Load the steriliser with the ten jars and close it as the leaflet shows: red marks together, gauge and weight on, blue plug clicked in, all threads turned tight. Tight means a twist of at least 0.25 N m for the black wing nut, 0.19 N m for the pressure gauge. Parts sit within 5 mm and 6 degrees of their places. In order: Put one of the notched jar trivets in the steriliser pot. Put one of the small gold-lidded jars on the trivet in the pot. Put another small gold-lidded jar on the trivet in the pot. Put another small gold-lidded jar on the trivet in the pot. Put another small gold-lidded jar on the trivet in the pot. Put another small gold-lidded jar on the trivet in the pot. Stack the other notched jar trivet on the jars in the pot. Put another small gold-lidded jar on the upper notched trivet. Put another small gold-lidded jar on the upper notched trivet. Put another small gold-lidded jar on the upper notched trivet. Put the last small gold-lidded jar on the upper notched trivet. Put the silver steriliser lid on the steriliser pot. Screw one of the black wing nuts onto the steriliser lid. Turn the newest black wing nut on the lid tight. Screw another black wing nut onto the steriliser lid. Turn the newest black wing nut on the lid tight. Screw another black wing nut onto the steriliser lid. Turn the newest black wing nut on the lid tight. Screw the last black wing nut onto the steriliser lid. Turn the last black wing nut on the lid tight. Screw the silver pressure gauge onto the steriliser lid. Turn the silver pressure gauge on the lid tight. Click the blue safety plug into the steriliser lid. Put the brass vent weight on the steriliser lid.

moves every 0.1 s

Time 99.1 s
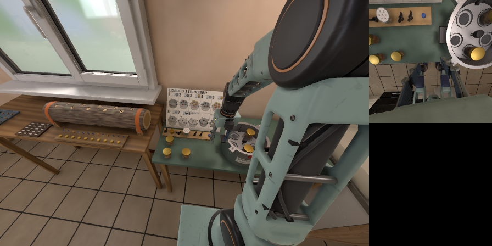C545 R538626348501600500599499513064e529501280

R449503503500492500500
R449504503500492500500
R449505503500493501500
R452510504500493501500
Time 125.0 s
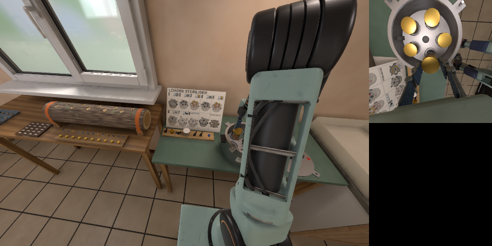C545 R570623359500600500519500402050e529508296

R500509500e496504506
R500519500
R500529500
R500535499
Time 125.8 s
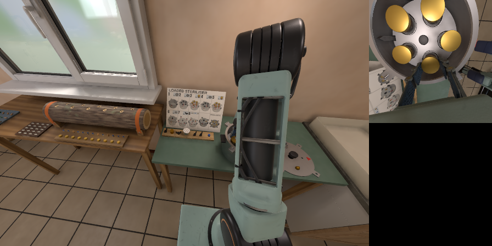C545 R570642359500600500519500402050e529514307

R500504500
hold
hold
hold
R500501500500500500513
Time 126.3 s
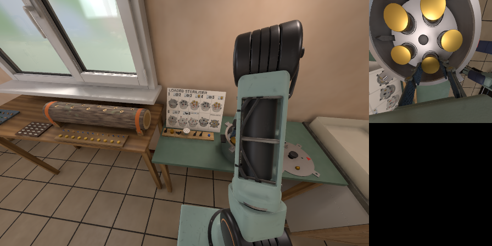C545 R570643359500600500519500402050e529515308

hold
hold
hold
hold
hold
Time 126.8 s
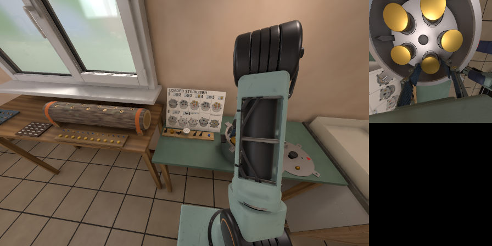C545 R570643359500600500519500402064e529515308

R500488500
R501476500
R507463499500498500500
R516459498500496500500
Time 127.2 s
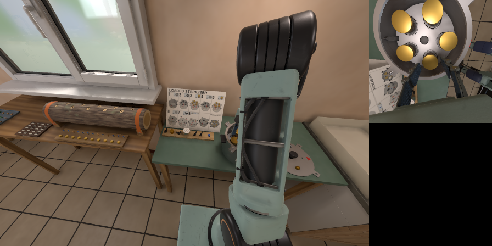C545 R571634359500600500520500402064e529511302

R532469497500493500500
R546484495499490500500
R552497495499488500500
R554503495500487500500
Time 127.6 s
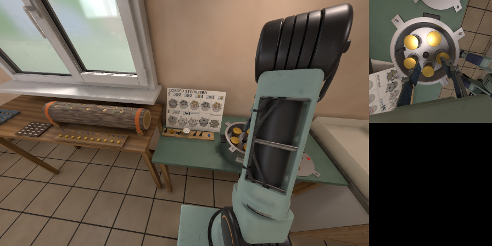C545 R589625357500600500534500406064e537511302

R555505494500487500500
R555505494500487500500
R554505495500488499500
R554505494500488499500
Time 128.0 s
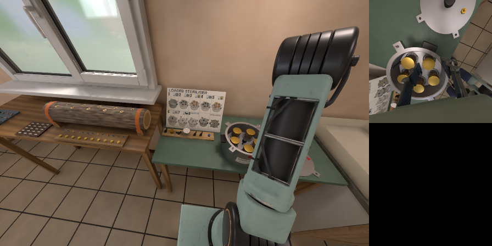C545 R613627355499600499551499414064e551517307

R554505494501487499500
R554505494501487499500
R553505495501488499500
R553507495500488500500e536527505
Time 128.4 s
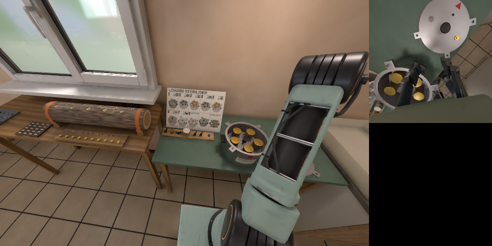C545 R636629353500600499567500426064e567526310

R553511494500488500500e538531504
R551516495501488499500e538533501
R545526495501490499500
R537536496501492499500
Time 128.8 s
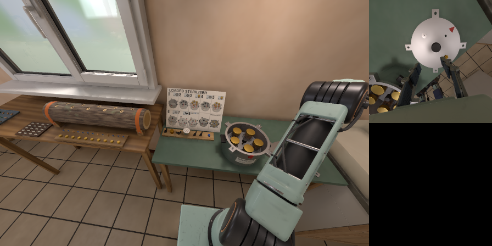C545 R658636350499600499579500439064e584542311

R525544498501494499500
R514544499
R506535501500499499500
R502522501
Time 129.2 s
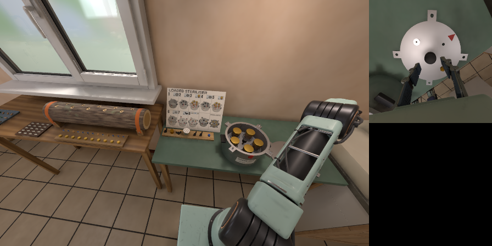C545 R666654350499600499583500444064e593555312

R499510501
hold
R499500500
hold
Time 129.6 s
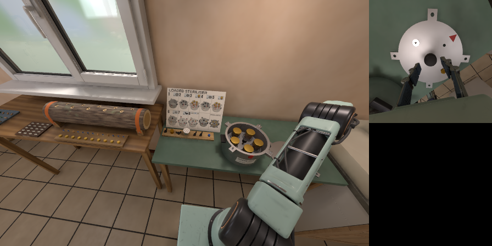C545 R666657350500600499583500444064e593556312

R500500500
hold
hold
hold
R501506501
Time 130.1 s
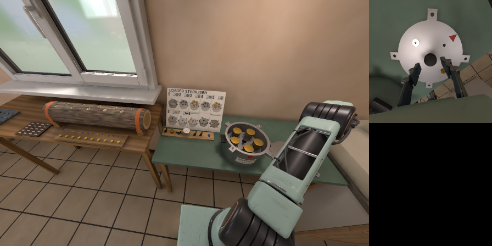C545 R666657350500600499583500444064e593556312

R501513502
R501518502
R501518501
R501515500
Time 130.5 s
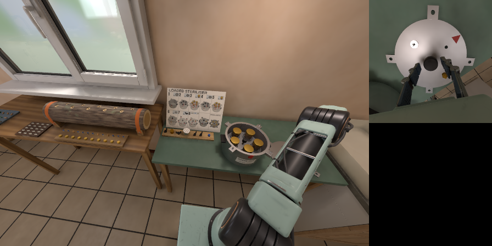C545 R666664350500600499583500444064e594561313

R500511500
R500505500
hold
hold
R500500500500500500469
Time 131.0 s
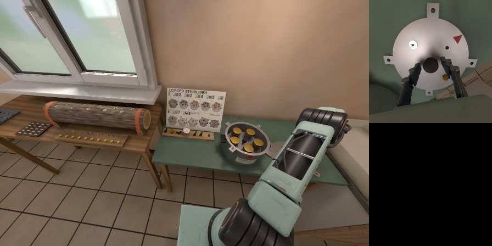C545 R666666350500600499583500444064e595562313

hold
hold
hold
hold
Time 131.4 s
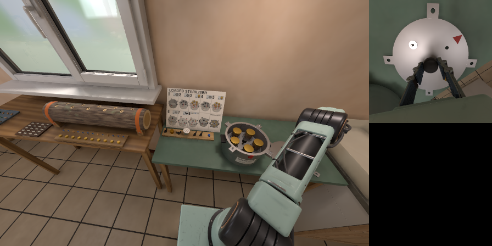C545 R666666350500600499583500444043e595562313

hold
hold
hold
hold
hold
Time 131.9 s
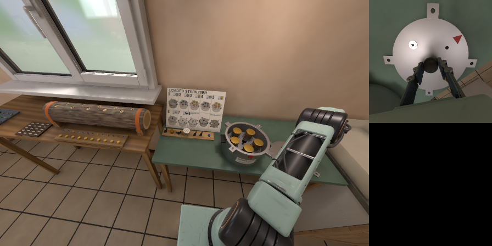C545 R666666350500600499583500444042e595562313

R500489500
R500477500
R501459500
R499446500
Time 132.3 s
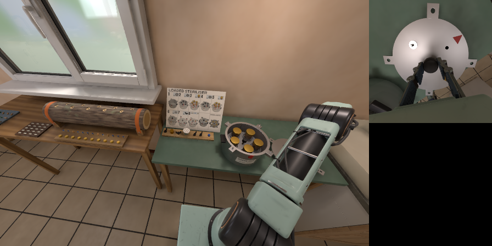C545 R666655350500600499583500444042e593557312

R495443501501502499500
R490445502500506500500
R481450503500511500500
R474454504500515500500
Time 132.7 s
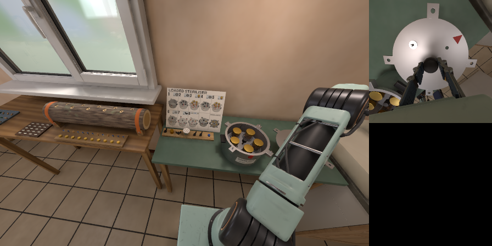C545 R660634351500600500575500434042e586543310

R464461505500519500500e466467504
R458468507500522500500
R453476508500525501500
R451482508499527501500
